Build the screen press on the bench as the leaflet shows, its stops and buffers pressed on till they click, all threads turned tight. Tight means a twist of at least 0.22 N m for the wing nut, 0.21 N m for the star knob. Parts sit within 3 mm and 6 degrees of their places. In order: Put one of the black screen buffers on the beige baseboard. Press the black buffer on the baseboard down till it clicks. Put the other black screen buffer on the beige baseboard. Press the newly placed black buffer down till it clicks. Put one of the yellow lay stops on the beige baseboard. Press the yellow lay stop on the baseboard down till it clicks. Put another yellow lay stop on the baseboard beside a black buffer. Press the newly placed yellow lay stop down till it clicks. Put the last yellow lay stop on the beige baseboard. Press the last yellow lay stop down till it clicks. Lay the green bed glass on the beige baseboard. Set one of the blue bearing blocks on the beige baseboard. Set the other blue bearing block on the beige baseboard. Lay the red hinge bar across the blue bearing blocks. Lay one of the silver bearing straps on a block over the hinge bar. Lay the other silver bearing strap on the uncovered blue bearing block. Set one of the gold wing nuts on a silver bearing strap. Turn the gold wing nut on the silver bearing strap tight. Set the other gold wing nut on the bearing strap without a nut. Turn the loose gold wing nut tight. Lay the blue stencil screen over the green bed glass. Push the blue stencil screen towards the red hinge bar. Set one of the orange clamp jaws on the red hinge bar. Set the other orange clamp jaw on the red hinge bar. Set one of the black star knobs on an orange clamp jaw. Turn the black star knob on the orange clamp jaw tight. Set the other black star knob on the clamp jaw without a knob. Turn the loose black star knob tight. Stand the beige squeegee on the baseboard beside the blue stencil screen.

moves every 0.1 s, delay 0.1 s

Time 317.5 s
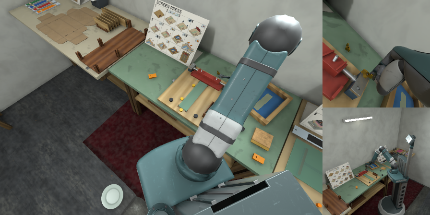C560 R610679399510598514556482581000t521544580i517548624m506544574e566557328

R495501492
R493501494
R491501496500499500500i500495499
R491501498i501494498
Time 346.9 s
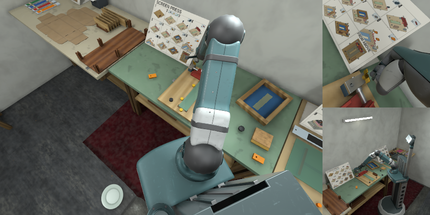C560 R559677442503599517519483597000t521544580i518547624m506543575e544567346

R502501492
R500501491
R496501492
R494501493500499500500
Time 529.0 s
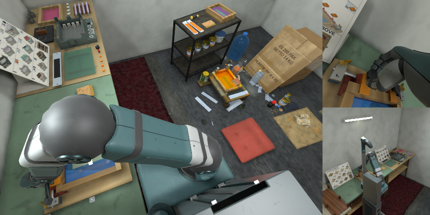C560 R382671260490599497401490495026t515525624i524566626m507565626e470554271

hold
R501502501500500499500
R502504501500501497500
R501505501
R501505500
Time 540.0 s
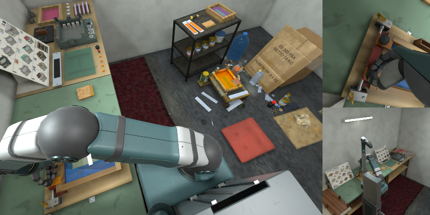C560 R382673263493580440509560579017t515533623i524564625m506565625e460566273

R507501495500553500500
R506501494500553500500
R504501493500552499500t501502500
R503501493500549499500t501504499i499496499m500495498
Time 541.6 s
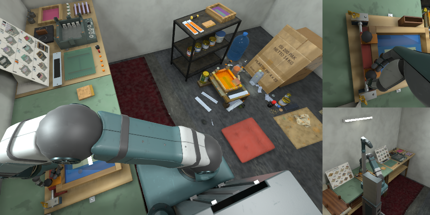C560 R383671263478580444530560574032t516525624i524571625m507572625e463562272

R491501500500444501500
R491502499500444501500
R492501497500443500500
R492501495500442500500
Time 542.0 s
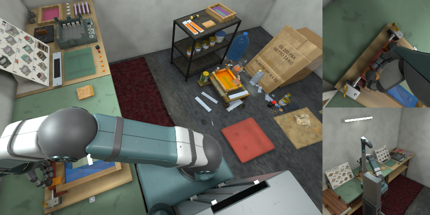C560 R381671263524580445468560573035t515522624i524571625m507572625e458568274

R493501493500441500500
R495501492500440500500
R497501490500440500500
R499501490500439500500
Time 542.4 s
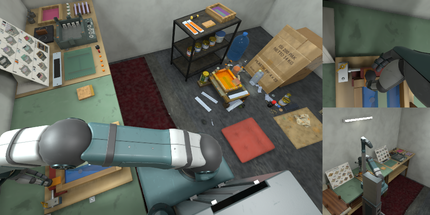C560 R380671261558580482424561523035t515522624i524572625m507572625e454576272

R501501490500439500500
R504501491500439500500
R506501492500439500500
R507501493500438500500
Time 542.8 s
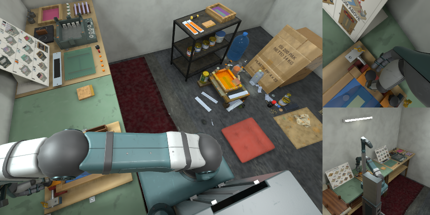C560 R380672259551580533433560456035t515522624i524572625m507572625e452580268

R508500495500439500500
R510500496500439500500
R510501498500440500500
R510501500500441500500
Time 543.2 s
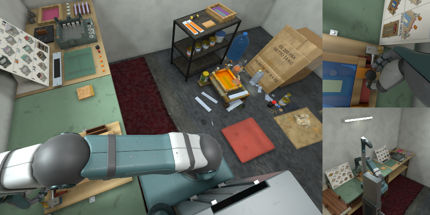C560 R382671258506580560491560421035t515522624i524572625m507572625e455575264

R509501503500442500500
R509500505500443499500
R508500506500444499500
R506501507500444500500
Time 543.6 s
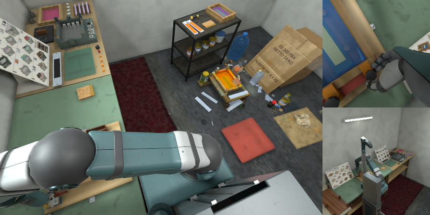C560 R384671259460580545553560440035t515522624i524572625m507572625e460567263

R503503508500445500500
R500504508500449500500
R499503505500468500500
R500502502500488500500
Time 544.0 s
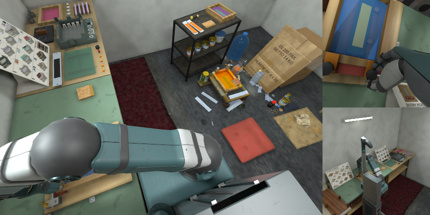C560 R384672260440580506579560492035t515522624i524572625m507572625e463563266

R500501500500498500500
hold
Rt500505500i500495500m500494500
R501502500t500511500i500489500m500488500
R501502500t500506500i500494500m500495500
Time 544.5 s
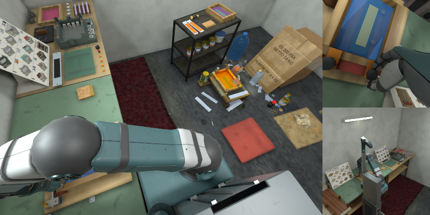C560 R384672260440580503580560496033t516523624i524571625m507571625e463562266

R500502500500501500500i500501500m500500499
R499501500500503500500t500504498i499500499m500500498
R499501499500511500500t501510496i499497498m499496497
R499501497500521500500t501510497
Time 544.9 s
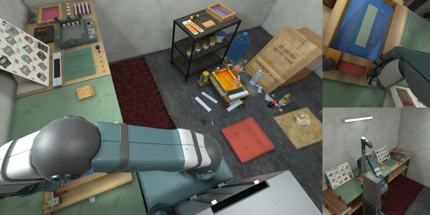C560 R384673260440580504580560494022t516530624i524567625m507567625e463563266

R498501495500535500500t501509498i499494499m500493498
R497501493500547500500t501507499
R495501493500553500500t500504499m500494499
R493501494500555500500t500502500i500496499m500496499
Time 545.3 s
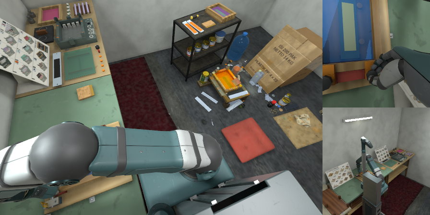C560 R384673260448580531568560459016t516535622i523565625m506566624e461565264

R492501496500556500500t500499500i500498499m500497499
R491501498500557500500t500498501
R491501500500558500500
R491502501500559500500t500500501i500498500m500497500
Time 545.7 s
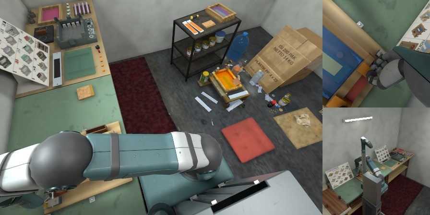C560 R382673259487580559518560422017t516533623i524565625m507565624e457572263

R491502503500559501500t500501500
R492502505500559501500t500502499
R494502508500560500500t501504499i500498500m499497500
R495502509500561500500
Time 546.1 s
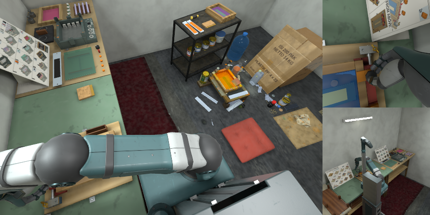C560 R381673259535580549454560435016t515533623i524564625m507565625e453579265

R497502510500561500500t501502500
R499502510500560500500m500496499
R502502510500560500500
R504502510500560500500
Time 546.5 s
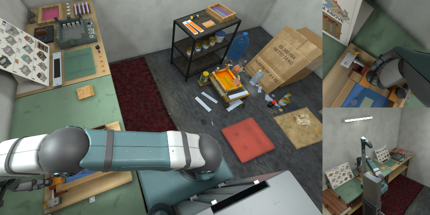C560 R380673260560580505421560493015t515533623i524563625m506564625e453580270

R506501509500560500500
R508502507500559500500
R509502505500558500500m500496498
R509502503500557500500
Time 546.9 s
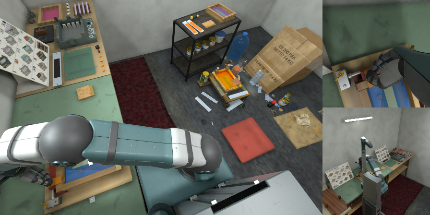C560 R380673262543580458443560556015t515534623i524563625m506564625e456573273

R510502502500556500500i499498500
R510502500500556499500
R510502498500555499500
R509502496500554499500
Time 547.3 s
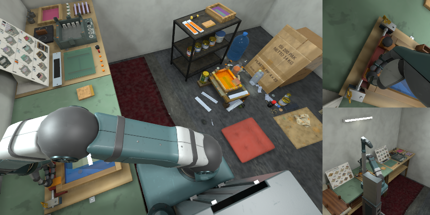C560 R382673262499580440501560580015t515533623i524563625m507565625e460566273

R508502494500553500500
R507502493500553500500
R505502492500552500500
R503502492500548499500
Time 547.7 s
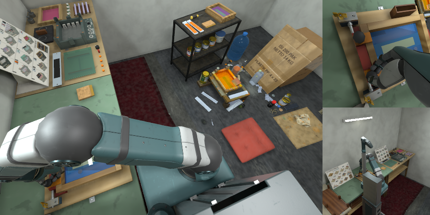C560 R383673262457579457556561556015t515534623i524563625m507565625e463562271

R501502494500531499500
R500502497500513499500
hold
R499502499500500500500
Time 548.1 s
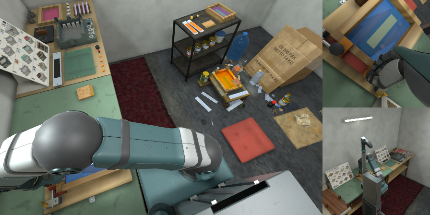C560 R384673261443580481576560525015t516534623i524563625m507564625e463562268

hold
R499501499500498500500m500497499
R500499500500494500500t500501500i500499500m500499500
R500497502500487500500t500499500i500501500m500501500
R498497505500471500500t500496500i500503500m500503500
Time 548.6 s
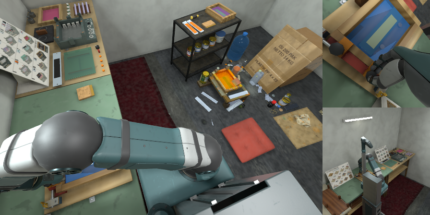C560 R384673261443580480575560527015t516534623i524563626m507565625e464561268

R496499506500456500500t500494500i500505500m500505500
R494501507500449500500t500491501i500508500m500508500
R493501506500447500500t500492501i500506500m500504500
R493501504500446500500i500503500m500502500
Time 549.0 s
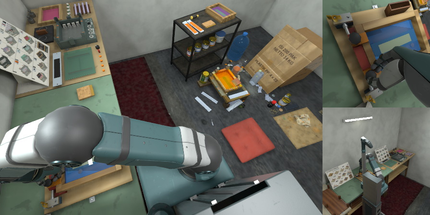C560 R383672262462580453550560562026t516528624i524569626m507570625e463562271

R492501502500445501500
R491501500500444501500t500498500
R491501498500444500500
R491501497500443500500
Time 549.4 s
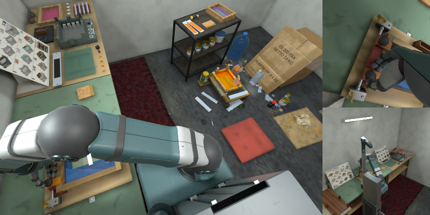C560 R382672263507580440491560579034t516523624i524572626m507572625e460566274

R492501495500442500500
R494501493500441500500
R495501492500440500500
R497501491500439500500
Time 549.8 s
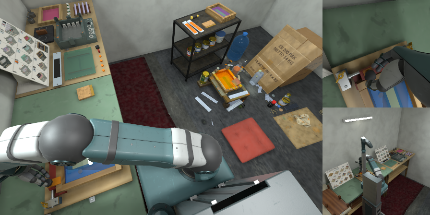C560 R380672262549580465436560547035t515522624i524572626m507572625e455574273

R499501490500439500500
R502501490500439501500
R504500490500439500500
R505500492500439500500
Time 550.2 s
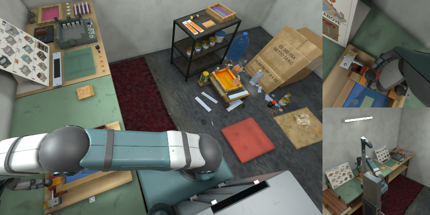C560 R380672260558580515423560480035t515522624i524572626m507572625e453580269

R507501493500439500500
R508501495500439500500
R510501496500439500500
R510501499500440500500
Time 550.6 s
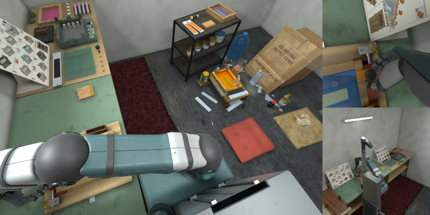C560 R381672258525580555466560428035t515522624i524572626m507572625e454577264

R510501501500441500500
R509500502500442499500
R509500504500442499500
R507501506500444500500
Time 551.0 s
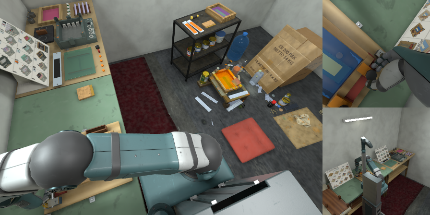C560 R383672258475580555532560427035t515522624i524572626m507572625e459569263

R506501508500445500500
R503502508500445500500
R501503508500449500500
R500503505500467500500
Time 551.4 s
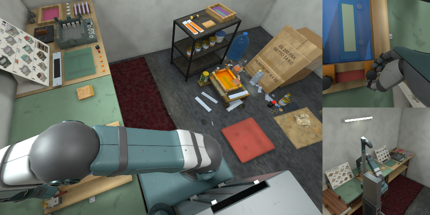C560 R384672260443580520575560473035t515522624i524572626m507572625e463563265

hold
hold
hold
R500503500t500511500i500488500m500488500
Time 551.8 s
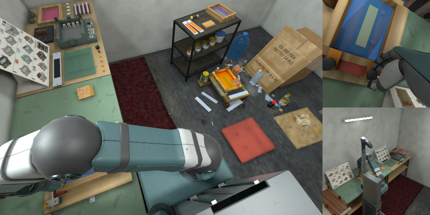C560 R384672260440580503579561496035t515522624i524572626m507572625e463562266

R500504500t500504500i500497500m500498500
R500503500500501500500t500503500i500495499m500497500
R499501500500503500500t500504500i500498499
R499501498500511500500t500504500i500499500
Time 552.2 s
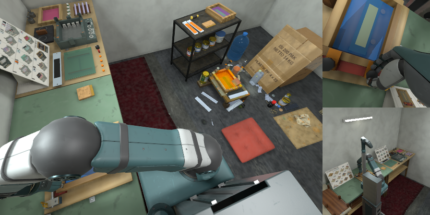C560 R384673260440580504579560495025t515527624i524567626m507568625e463562266

R499501497500521500500t500504500
R498501495500535500500t500502499i499498499m500498499
R497501494500546500500t501508497i499494498m499495498
R496501493500553500500t501509497i499493498m499494498
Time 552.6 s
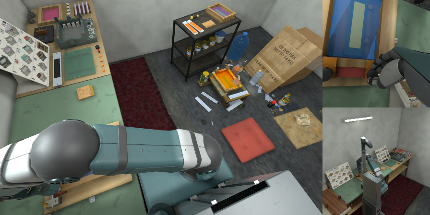C560 R383673260443580521575560472022t515530625i524566626m507568625e462564265

R494501494500555500500t501509497m500494498
R493501495500556500500t501509498i499493498m500493498
R492501497500557500500t501510498i498492498
R491501499500558500500t501511497m499493498
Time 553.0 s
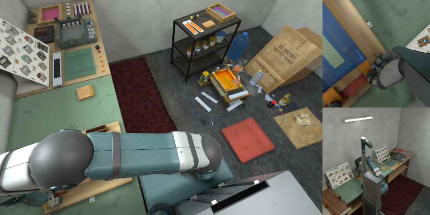C560 R383673259475580555534560428018t515533623i524565625m507566625e458570263

R491501501500559500500
R491501503500559501500m500493497
R491501505500559501500
R492501507500560501500
